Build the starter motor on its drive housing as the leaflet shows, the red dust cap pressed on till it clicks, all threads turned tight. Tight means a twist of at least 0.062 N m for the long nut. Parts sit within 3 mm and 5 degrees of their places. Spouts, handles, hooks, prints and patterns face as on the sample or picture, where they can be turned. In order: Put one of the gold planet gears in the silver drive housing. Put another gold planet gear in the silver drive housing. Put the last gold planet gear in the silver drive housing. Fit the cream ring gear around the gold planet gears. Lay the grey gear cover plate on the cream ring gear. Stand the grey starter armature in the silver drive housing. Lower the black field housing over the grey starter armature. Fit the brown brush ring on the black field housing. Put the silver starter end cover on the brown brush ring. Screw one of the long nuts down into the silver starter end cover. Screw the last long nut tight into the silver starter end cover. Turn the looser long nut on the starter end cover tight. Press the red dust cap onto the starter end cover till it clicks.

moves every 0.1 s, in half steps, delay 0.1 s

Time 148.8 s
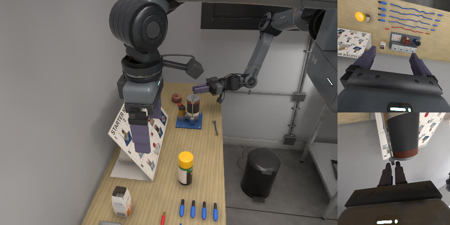C537 R526656504404500472528500404013e620590541 L488581342500600500483500401094e552506304

R500500500503500488500
R497500501506500480500
R497500501509500472500
R500500500510500468500
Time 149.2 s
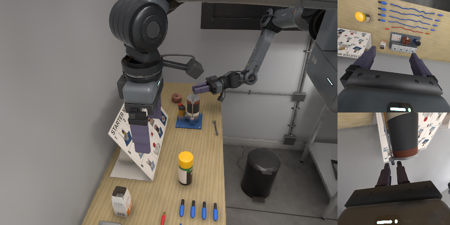C537 R526656503404509472528500404020e622585543 L488581342500600500483500401094e552506304

R500500500511500466500
R500502500511498466500
R500502500511498466500
R501502498510500464500
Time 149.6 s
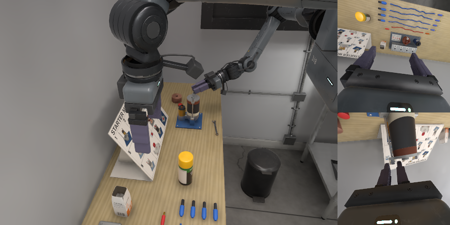C537 R525656503410534473528500404020e629574546 L488581342500600500483500401094e552506304

R501502498510500464500
R500504500511500466500
R500504500511500466500
R501504498511498466500
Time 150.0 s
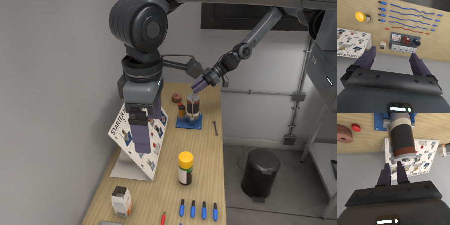C537 R525657503424561478528500404020e631567547 L488581342500600500483500401094e552506304

R501504498509498465500
R502506501510500464500
R502506501512500465500
R502506501512500465500e437500493
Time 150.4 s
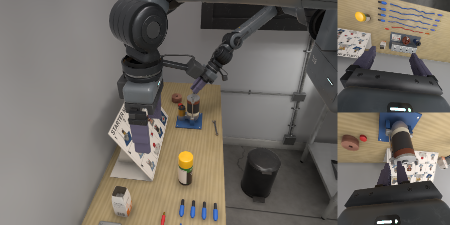C537 R525657503442580483528500404020e624567547 L488581342500600500483500401094e552506304

R503506499512500465500
R502504501511500466500
R503506499509500465500
R502506501510500464500
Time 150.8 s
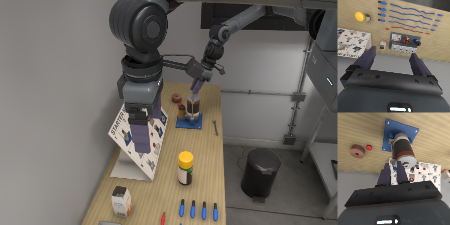C537 R526658504462592489529500404020e613567545 L488581342500600500483500401094e552506305

R503506499512500465500
R503506499511500466500e418492468
R503504499510500468500
R502502501507500476500
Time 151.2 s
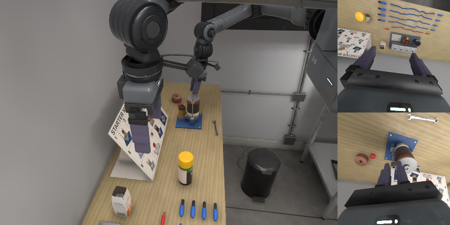C537 R526659504487599496528500404020e596566540 L488581342500600500483500401094e552506305

R503504499506500485500
R503502499503500492500
hold
hold
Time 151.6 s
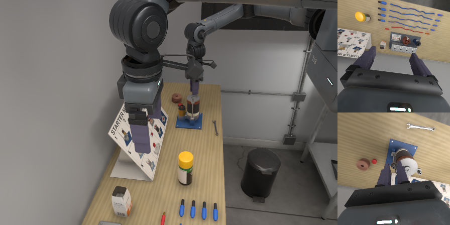C537 R527660504500600500528500404020e587566536 L488581342500600500483500401094e552506304

hold
R500500500500476500500
R500500500500450500500
R500500500500424500500
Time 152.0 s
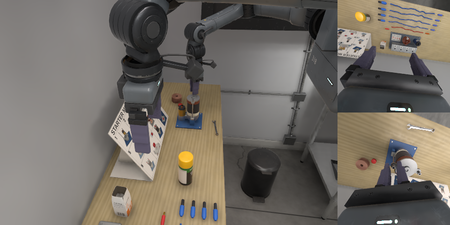C537 R527660504500600500535500406020e587566536 L488581342500600500483500401094e552506304

R500500500500404500500
R500500500500394500500e494486498
R500500500500392500500
R500500500500392500500
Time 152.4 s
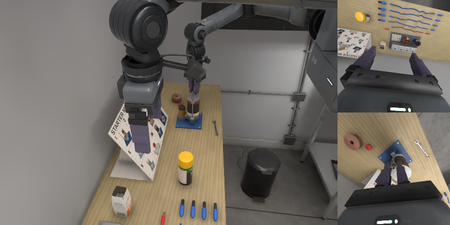C537 R527660504500600500586500449020e586564536 L488581342500600500483500401094e552506305

R500500500500392500500
R499500502500392500500e497484498
R500500500500394500500
R500500500499394502500
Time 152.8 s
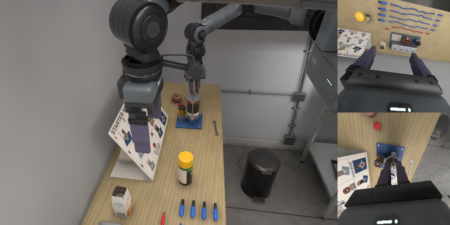C537 R527660504500600500592500538020e585561535 L488581342500600500483500401094e552506305

R503502499500392500500
R500500500500392500500e494486498
R498498499500392500500
R499498502500392500500
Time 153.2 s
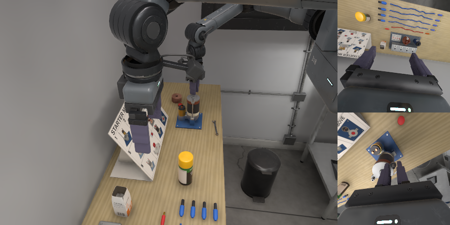C537 R527660504500600500535500594020e585558535 L488581342500600500483500401094e552506305

R500500500500392500500e495484497
R500500500500392500500
R500500500500392500500
R502500501500394500500
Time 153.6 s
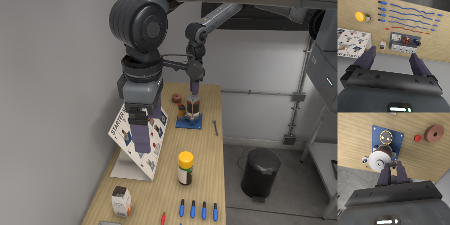C537 R527660504500600500455500589020e584555534 L488581342500600500483500401094e552506305

R500500500500396500500e497480498
R500500500500414500500
R498500499498440499500
R500500500498468499500
